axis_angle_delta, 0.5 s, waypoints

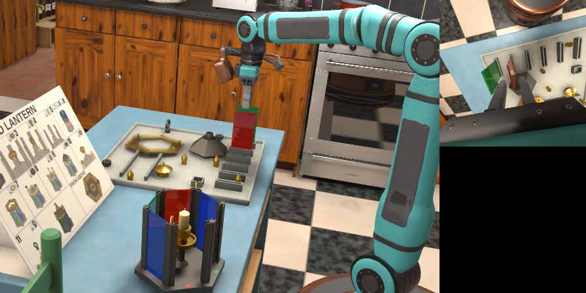R 352 -461 178, 0 0 -100, 37 93 0, 27. Camera 789 1118 731, -21 -89 -39, -98 19 8

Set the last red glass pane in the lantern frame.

position: 0.1 0.2 -5.6; rotation: -0.31 0.29 0.90 0.6
